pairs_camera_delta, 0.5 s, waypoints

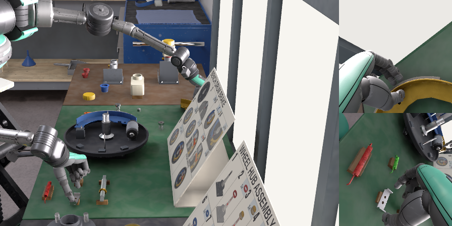R -260 210 1433, 24 91 34, 9 -37 92, 34, tips 15 13 124, 15 81 125, 6 44 74, -10 40 66, -22 39 60. L 128 -14 1989, -8 92 39, -100 -7 -4, 15, tips 15 -32 124, 24 -62 125, 7 -61 125, -10 -40 66, -21 -39 60. Base. Camera 800, 2 -92 -39

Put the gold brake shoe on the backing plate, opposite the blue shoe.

R: position x=+0 y=+0 z=+0 grip=+1 thumb thumb_x=+0 thumb_y=-1 thumb_z=+0 index index_x=+0 index_y=+0 index_z=+0 middle middle_x=+0 middle_y=+0 middle_z=+0 ring ring_x=+0 ring_y=+0 ring_z=+0 little little_x=+0 little_y=+0 little_z=+0 | L: position x=+0 y=+0 z=+0 grip=-10 thumb thumb_x=+0 thumb_y=-5 thumb_z=+0 index index_x=+0 index_y=+5 index_z=+0 middle middle_x=+0 middle_y=+4 middle_z=+0 ring ring_x=+0 ring_y=+0 ring_z=+0 little little_x=+0 little_y=+0 little_z=+0 | base forward=+0 left=+0 turn_left=+0.0
